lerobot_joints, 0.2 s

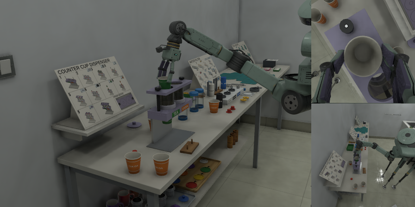R joints 26 109 -65 67 -77 102 -11, 815 148 350, 16 27 -95, 86 -50 0, 68. Torso joints 607. Base. Camera 47 1440 682, 52 -80 -29, -85 -53 -4
{"j1.pos": 26.3, "j2.pos": 109.2, "j3.pos": -64.6, "j4.pos": 66.6, "j5.pos": -76.8, "j6.pos": 102.3, "j7.pos": -11.2, "grip.pos": 57, "t1.pos": 607.2, "forward.pos": 0.0, "left.pos": 0.0, "turn_left.pos": 0.0}

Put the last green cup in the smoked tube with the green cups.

{"j1.pos": 27.6, "j2.pos": 107.1, "j3.pos": -65.3, "j4.pos": 70.0, "j5.pos": -77.5, "j6.pos": 100.6, "j7.pos": -10.0, "grip.pos": 56, "t1.pos": 607.2, "forward.pos": 0.2, "left.pos": 0.0, "turn_left.pos": 0.0}
